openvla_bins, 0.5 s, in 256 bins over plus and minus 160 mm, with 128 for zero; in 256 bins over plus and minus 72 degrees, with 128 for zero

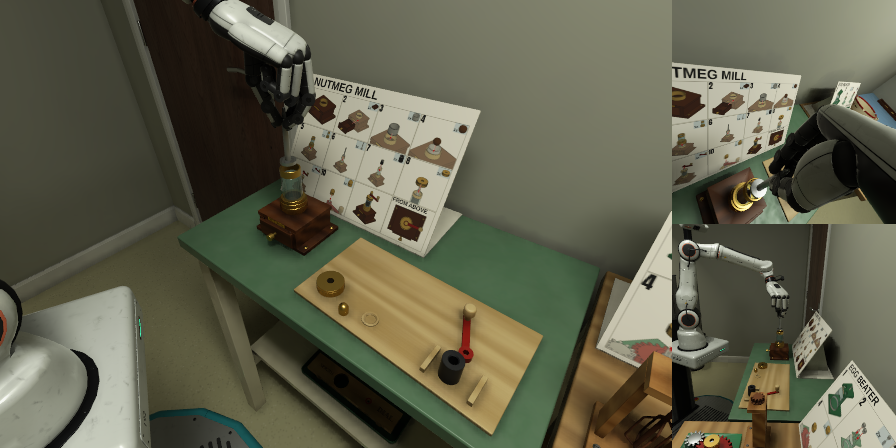R -93 -196 658, 3 78 62, 100 2 -8, 0, tips 22 51 176, 33 72 178, 9 73 177, -14 60 80, -31 59 73. Base. Camera 513, -2 -79 -61

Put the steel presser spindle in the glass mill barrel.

129 155 149 128 128 127 0 127 126 129 128 130 129 128 129 129 128 127 131 128 127 130 128 128 128
